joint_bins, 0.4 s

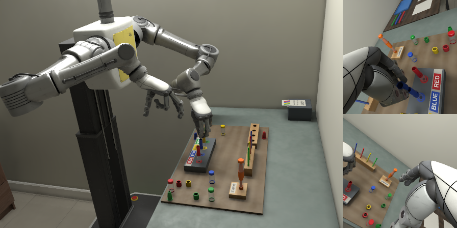R joints -17 87 31 133 -105 73 -141, 408 -387 325, 0 0 -100, 100 0 0, 104, tips 9 -10 133, 26 112 135, 7 113 135, -11 43 71. L joints 66 17 -84 110 30 -67 64, 490 -189 141, 1 -1 -100, -64 76 -1, 12, tips 16 -36 134, 26 -65 135, 7 -64 135, -11 -47 60. Torso joints 851. Camera 770 -1354 793, -30 86 -42, 95 28 -10

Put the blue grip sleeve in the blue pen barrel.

128 128 128 128 128 128 128 255 128 128 128 128 128 128 128 128 128 128 128 128 125 126 126 127 124 129 129 0 128 128 128 128 128 128 128 128 128 128 128 128 128
